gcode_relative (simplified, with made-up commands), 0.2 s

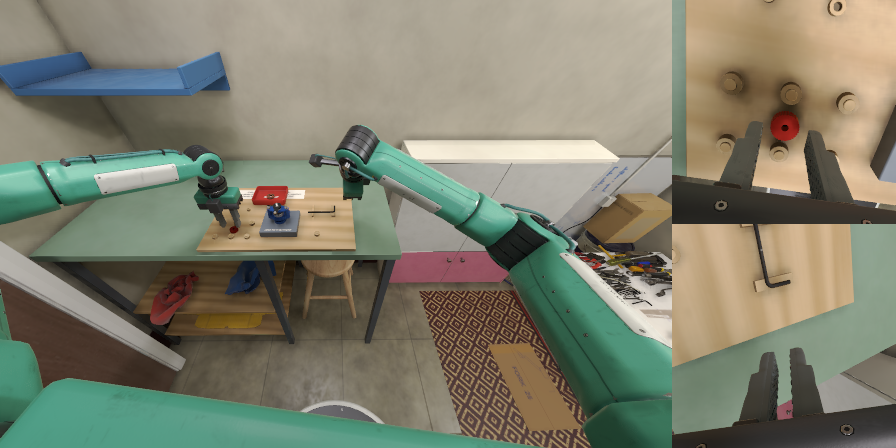R 673 31 145, 48 7 -87, 87 10 49, 11. L 605 396 48, 0 -1 -100, 12 -99 0, 35. Camera 138 11 535, 71 8 -70, 11 -99 0

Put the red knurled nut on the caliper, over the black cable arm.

T1 G91 G1 X0.0 Y-0.1 Z0.0
T2 G91 G1 X0.2 Y-1.1 Z-7.6 A0.0 B-0.4 C0.0 S32.5
